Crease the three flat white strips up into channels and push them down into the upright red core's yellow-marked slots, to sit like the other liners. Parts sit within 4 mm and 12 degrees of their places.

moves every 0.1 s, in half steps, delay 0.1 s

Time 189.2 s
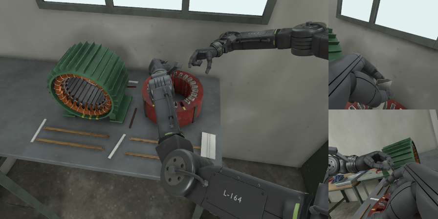C548 R535629418473537411405477520039t513504605i513575606m505537562r492533555l482533550e620592407 L504625417548552571574519436000t513468604i514451604m506464557r492465550l482466545e514607296

L485504455459492520500t501499500
L485504453463490518500
L488510457471490514500
L492514463477492511500
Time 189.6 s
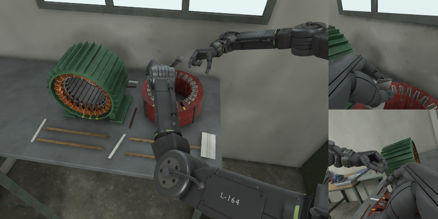C548 R535629418473537411405477520039t513504605i513575606m505537562r492533555l482533550e620592407 L501627410539572557575511434000t514468604i514451604m506464557r492465550l482466545e511605294

L495514476
hold
hold
hold
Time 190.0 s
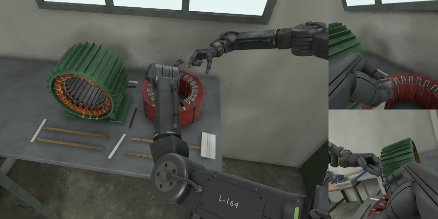C548 R535629418473537411405477520039t513504605i513575606m505537562r492533555l482533550e620592407 L500629406534579551577508436000t514468604i514451604m506464557r492465550l482466545e510605293

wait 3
L500498496
L500498494
hold
Lt500499500
hold
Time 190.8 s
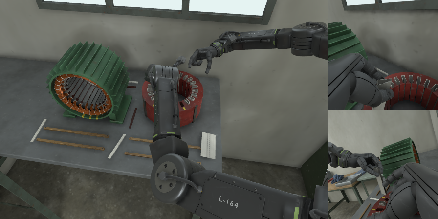C548 R535629418473537411405477520039t513504605i513575606m505537562r492533555l482533550e620592407 L500629405534579550576508436000t514468604i514451604m506464557r492465550l482466545e510605292

hold
L498506502492498498500i500502500
L496516508484496495500
L496524508484496495500t500498499
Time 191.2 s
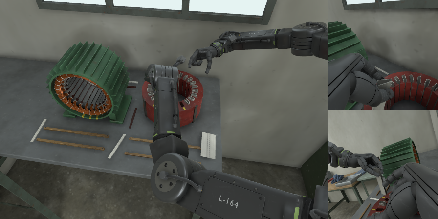C548 R535629418473537411405477520039t513504605i513575606m505537562r492533555l482533550e620592407 L499630405534580549577507436000t514468604i513452604m506464557r492465550l482466545e510605293

L498526504t500497499i500502499
L498524500
L500518498
L500512500
